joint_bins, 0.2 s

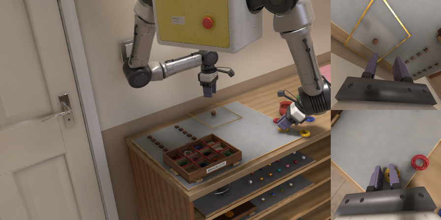R joints 12 14 -31 66 63 -78 76, 374 -95 47, -29 62 -73, 91 42 0, 18. L joints -4 28 -26 112 23 -95 -45, 331 235 150, 0 0 -100, -98 -21 0, 40. Torso joints 603. Base. Camera -1022 -697 864, 67 60 -43, 63 -77 -11

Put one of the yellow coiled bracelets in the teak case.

131 126 128 120 129 131 123 20 129 128 128 127 128 128 128 109 128 128 128 128
